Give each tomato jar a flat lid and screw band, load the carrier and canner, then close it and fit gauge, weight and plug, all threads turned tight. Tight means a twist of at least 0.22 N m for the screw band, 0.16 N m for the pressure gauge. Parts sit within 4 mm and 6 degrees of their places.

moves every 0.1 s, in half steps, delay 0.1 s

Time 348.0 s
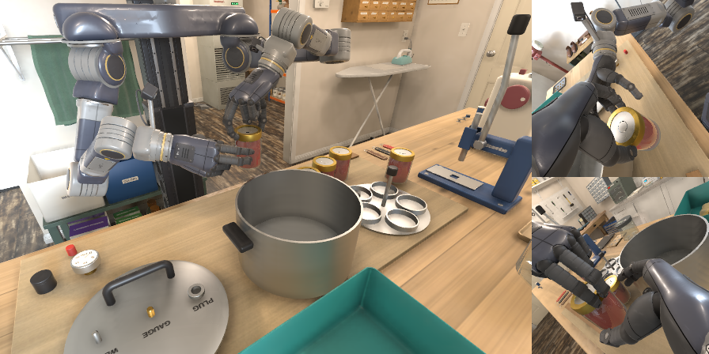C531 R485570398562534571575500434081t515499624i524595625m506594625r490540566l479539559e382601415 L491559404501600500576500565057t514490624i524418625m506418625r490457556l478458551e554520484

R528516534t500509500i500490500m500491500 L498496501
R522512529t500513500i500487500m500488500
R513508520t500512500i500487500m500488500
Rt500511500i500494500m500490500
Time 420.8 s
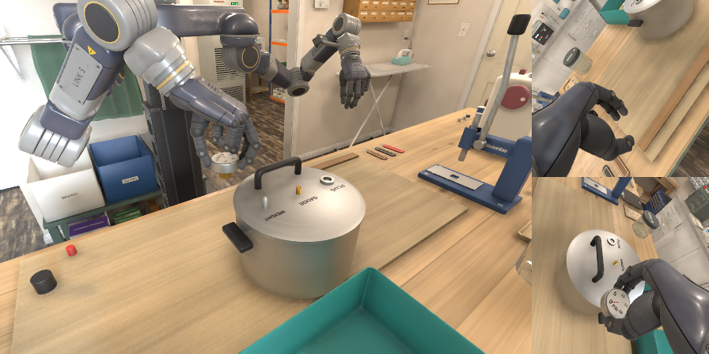C531 R492552354499600500599501513040t516518625i524573625m506573625r489543556l478542551e411548371 L567562472500600500484500599031t515476624i524430626m506430626r490460566l479461560e533562546

R609492516499466498500
R601506514499466498500
R577518511499474498500
R549526506499482498500
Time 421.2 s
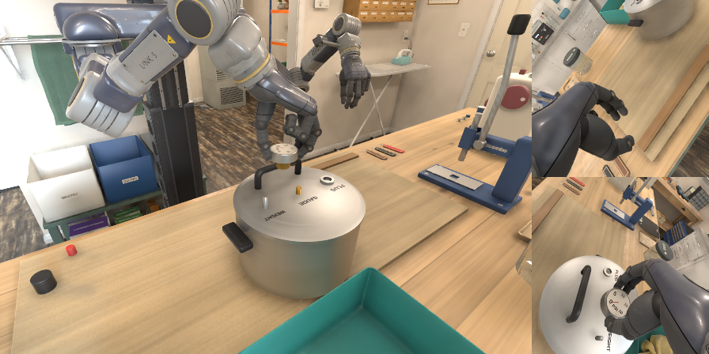C531 R514553357500600500593500537040t516518625i524573625m506573625r489543556l478542551e431536378 L567563472500600500484500599031t515476624i524430626m506430626r490460566l479461560e533562546

R522520500
hold
hold
R496498501500500500500
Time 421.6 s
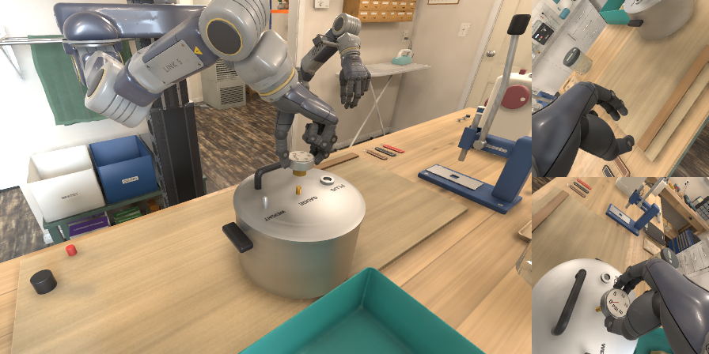C531 R517555357500600500591500540040t516518625i524573625m506573625r489543556l478542551e434535379 L567562472500600500484500599031t515476624i524430626m506430626r490460566l479461560e533562546

hold
hold
R498514501
R499530503
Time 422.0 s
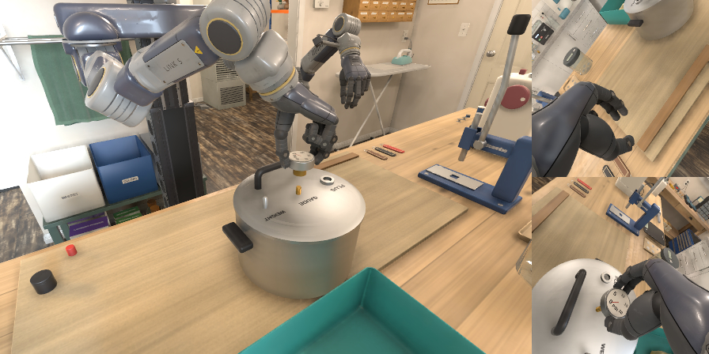C531 R518556357500600500591500541040t516518625i524573625m506573625r489543556l478542551e435535380 L567562472500600500484500599031t515476624i524430626m506430626r490460566l479461560e533562546

R497532502t501520496
R496526501
R497520502
R497516502
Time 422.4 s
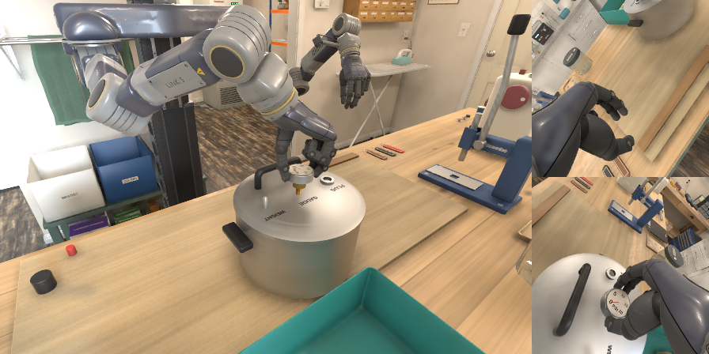C531 R518563358500600500591500541040t516518625i524573625m506573625r489543556l478542551e434540380 L567562472500600500484500599031t515476624i524430626m506430626r490460566l479461560e533562546

R497514502
R496514501500506500500e488510496
R496508501500536500500
R497504499500570500500
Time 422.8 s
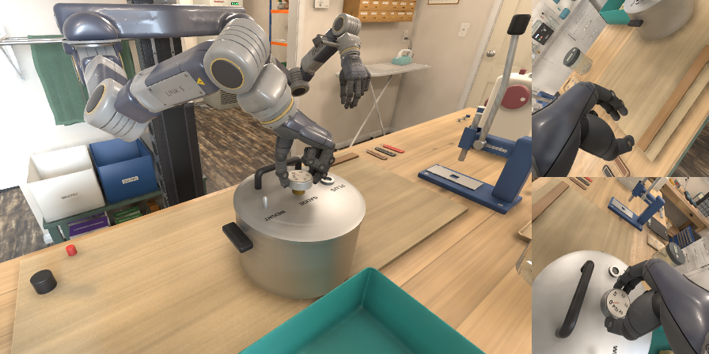C531 R518565358500600500595500530040t515517625i524573625m506573625r489543556l478542551e430544378 L567562472500600500484500599031t515476624i524430626m506430626r490460566l479461560e533562546

R497504499500590500500
R498504501500598500500
R498504501500600500500
R498504501500600500500
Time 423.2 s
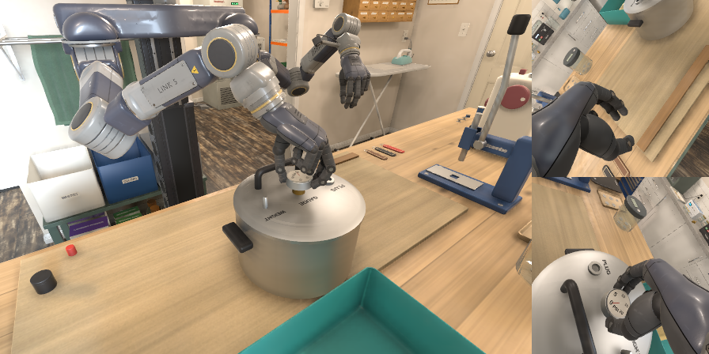C531 R518565358500600500592500462040t514517624i524573625m506573625r489543556l478542551e425550377 L567562472500600500484500599031t515476624i524430626m506430626r490460566l479461560e534562546

R499504503500602500500e532484512
R499504503500602500500
R498504501500602500500
R498504501501602502500
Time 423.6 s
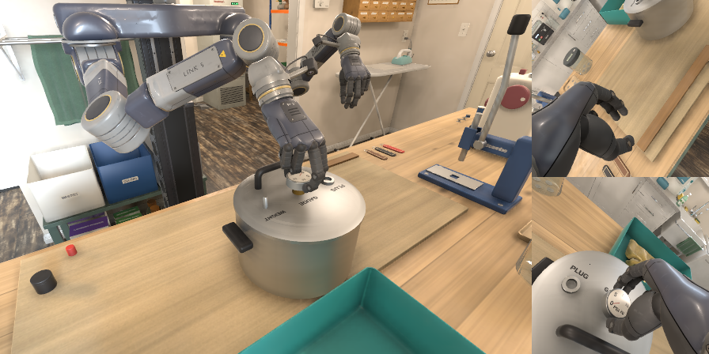C531 R518565357500600500541500409040t513518624i524572625m506573625r489543556l478542551e434546381 L567562472500600500484500599031t515476624i524430626m506430626r490460566l479461560e534562546

R501504502501600502500t505520496i499490498
R501504502498598501500e579452565
R499504503498572501500
R497504502500534500500
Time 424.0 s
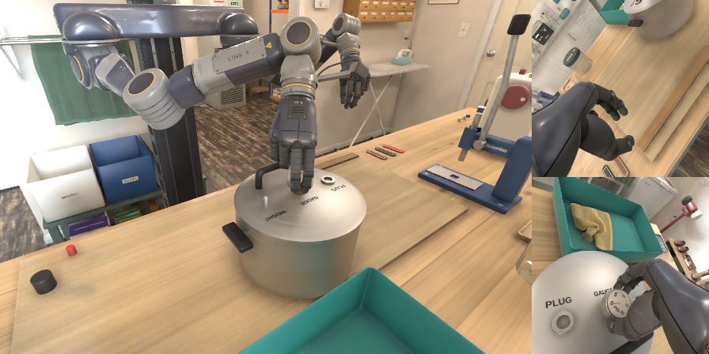C531 R518565357500600500476500403040t513518624i524572625m506573625r489543556l478542551e449537392 L567562472500600500484500599031t515476624i524430626m506430626r490460566l479461560e534562546

Rt507520496
hold
Rt506519496
R499502503t502509499i499495499m500496499
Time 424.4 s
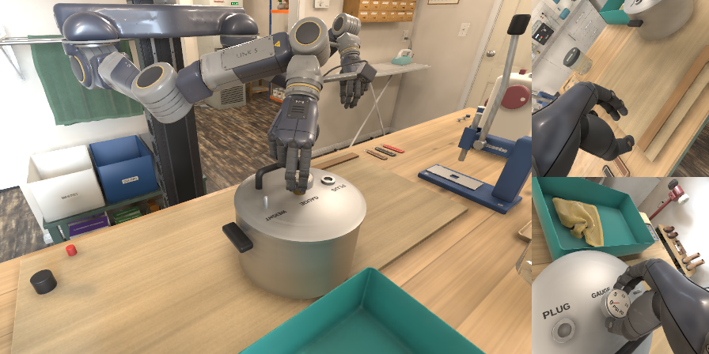C531 R517565358500600500472500404040t515518624i524573625m506573625r489543556l478542551e450537393 L567562472500600500484500599031t515476624i524430626m506430626r490460566l479461560e534562546

R501502502500498500500t499500500i500499500m500501500
R501502502500474500500t499498500i500501500m500502500
R498500501500438500500t499497500i500503500m500503500
R497500502502414499500t500496500i500504500m500503500
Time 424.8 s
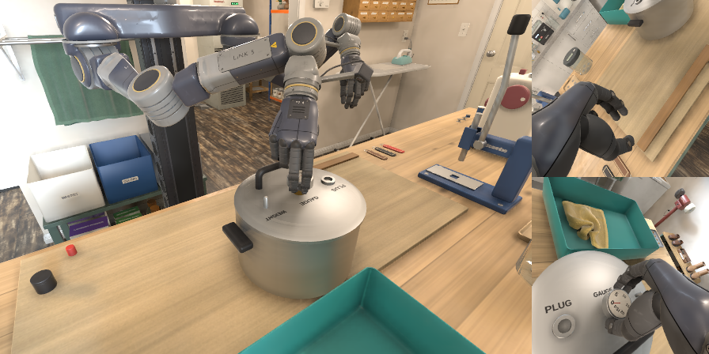C531 R518566358500600500494500400045t514515624i524575625m506576625r489543556l478542551e445541388 L567563472500600500484500599031t515476624i524430626m506430626r490460566l479461560e534562546

R494500502502404499500t500496500i500506500m500505500r500498502l500499502e425534445
R494498502500402500500t501499500i500504500m500504500r500499504l500499503
R496498501500402500500r500498507l501498506
R497498499500402500500l501499503
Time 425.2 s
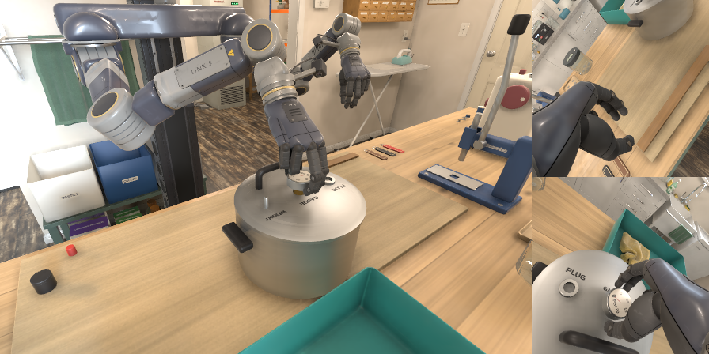C531 R518566358499600500563500422053t514513624i524580625m506580625r490542560l478541554e430548379 L567562472500600500484500599031t515476624i524430626m506430626r490460566l479461560e534562546

R497498499502400499500r500500504
R496498501502400499500r500500502l500500502
R496498501502402499500r500500502
R497498499500402500500t501508500i500495500m500492500r500499503l501499504
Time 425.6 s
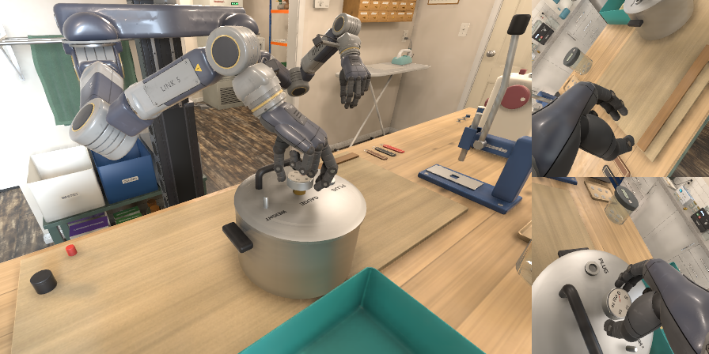C531 R518566358499600500599501486052t514513624i524580625m506581625r490541564l478540557e425549377 L567562472500600500484500599031t515476624i524430626m506430626r490460566l479461560e534562546

R497500499499406498500t501510500m500490500
R498498501501420497500t500505500i500495500m500495500
R497498502499454498500t499499500i500495500m500501500
R497500502499496498500t499505499i500498500m500497499r500500499l500500499
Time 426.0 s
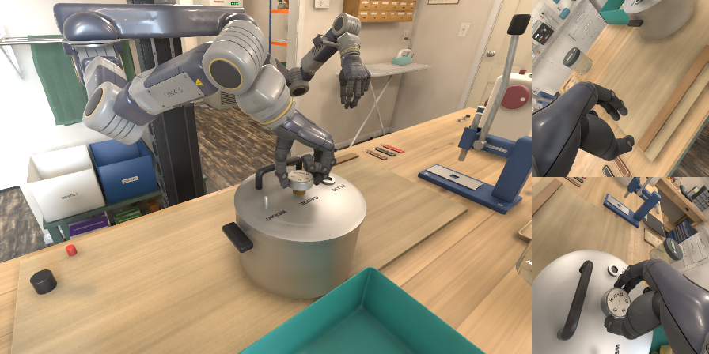C531 R518565358500600500592500540044t516516625i524575626m506575626r490540567l479539560e433542379 L567562472500600500484500599031t515476624i524430626m506430626r490460566l479461560e533562546

R496502501498544501500t500513498i499497499m500494498r500500497l500500498e467526486
R494502499498578501500t501520497i499495499m500492498l501500497
R496502501500592500500t503517497i499494499r500500497
R497502502502598499500t503517497i499492499m500491498r500500497l501501497
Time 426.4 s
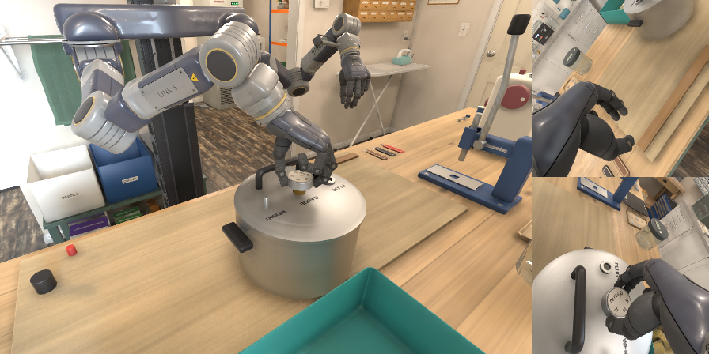C531 R518566358499600499600501493041t514519624i524575625m506574625r490540564l479539557e425548376 L567562472500600500484500599031t515476624i524430626m506430626r490460566l479461560e534562546

R498502501500600500500r500500497
R499502503500602500500r500500497l500500498
R499502503500602500500r500500497l500500498e539480515
R500502500500600500500
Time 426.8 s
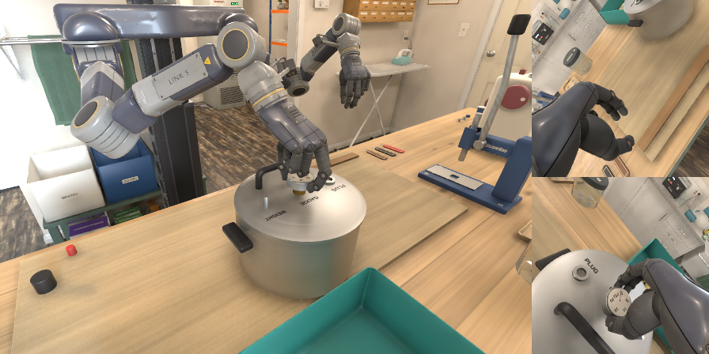C531 R518566358500600500567500426040t514519624i524574625m506574625r490540560l479540554e428548378 L567562472500600500484500599031t515476624i524430626m506430626r490460566l479461560e534562546

R500502500500600500500r500501497l500501498
R500502500500602500500
R500502500501600502500
R500502500501592502500t504514498i499495499m500494499r500501499l500501499
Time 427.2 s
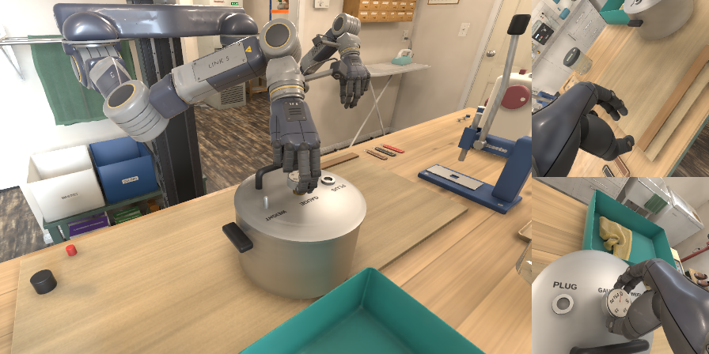C531 R518566358500600500499500400040t513518624i524574625m506573625r490541557l478541552e444541387 L567562472500600500484500599031t515476624i524430626m506430626r490460566l479461560e534562546

R498500501498558501500t502505500i500498500m500498500r500501500l500500499
R498498501498516501500t501499500i500501500m500501500r500500501l500500501
R498498501500468500500t501498500i500502500m500502500r500499501e475508473
R498500501503430501500t501497500i500503500m500503500
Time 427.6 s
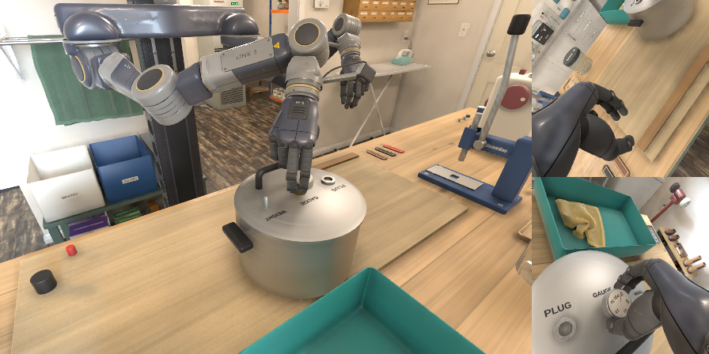C531 R518566358500600499484499401044t513516625i524575625m506576626r490541558l478541553e447539390 L567563472500600500484500599031t515476624i524430626m506430626r490460566l479461560e534562546

R494500502501410502500t501496500i500504500m500503500
R494498502500404500500i500504500m500504500r500500502l501499502
R495498503502402499500i500503500r500500504l501498503e432528459
R497498502502400499500t501500500r500499504l500499502
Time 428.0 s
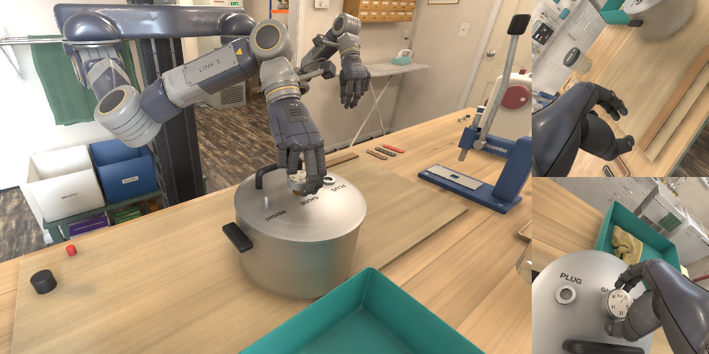C531 R518566358499600500552500415052t514512625i524579625m506580626r490540560l479540555e432546379 L567562472500600500484500599031t515476624i524430626m506430626r490460566l479461560e534562546

R497498502500400500500r500498503l500500502
R497498499502402499500r500500502l500500502
R497498499502402499500r500500502
R497498499502400499500t500502500i500498500m501498500r500501503l501500503
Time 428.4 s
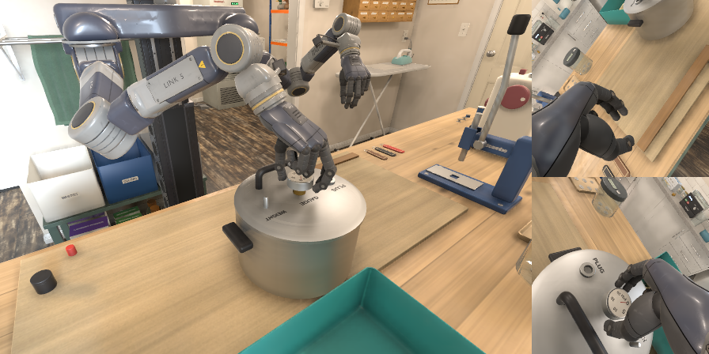C531 R518566358499600500596501473052t515513625i524580625m506580626r490540564l478539557e425550376 L567562472500600500484500599031t515476624i524430626m506430626r490460566l479461560e534562546

R498498501500402500500t500510500i500495500m501494500
R497498502499406498500t500510500i500495500
R497498502501430497500t500505500i500495500m500494500
R497498502501466497500t500501499i500499499m500498499
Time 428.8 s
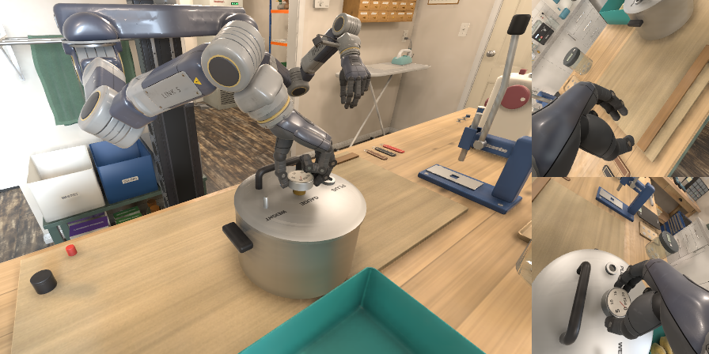C531 R518566358500600500593500537043t515518625i524576626m507575626r490540566l479539559e432542379 L567562472500600500484500599031t515476624i524430626m506430626r490460566l479461560e533562546

R497500502500512500500t500507498i500496499m500496498r500500499l500500499e487504494
R496502501498556501500t500515497i499495499m500495498r500500497l500500497
R496502501498584501500t501518497i499493499m499493498
R496500501500596500500t502517497r500500497l501500497
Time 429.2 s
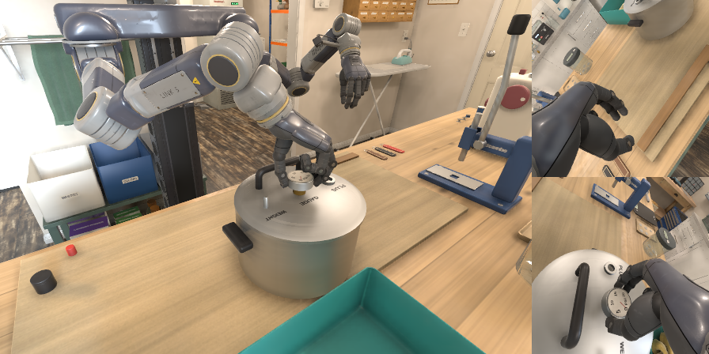C531 R518566358499600500600501505041t514519624i524575625m506575625r490540564l479539557e426547376 L567562472500600500484500599031t515476624i524430626m506430626r490460566l479461560e533562546

R498502501500600500500m500492498r500500497l501501498
R498502501500600500500m500492498r500500497l501501498
R498500501500600500500r500500497l500500498
R498502501500600500500e542476516
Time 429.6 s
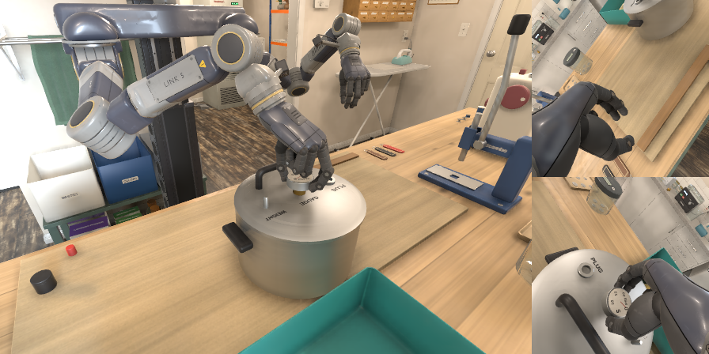C531 R518566358500600500577500436041t515519624i524575625m506575625r491540560l479540554e426549377 L567562472500600500484500599031t515476624i524430626m506430626r490460566l479461560e533562546

R500502500500602500500r500500497l500500498
R500500500500602500500
R500500500500600500500
R499500498501598502500r499501499l500501499
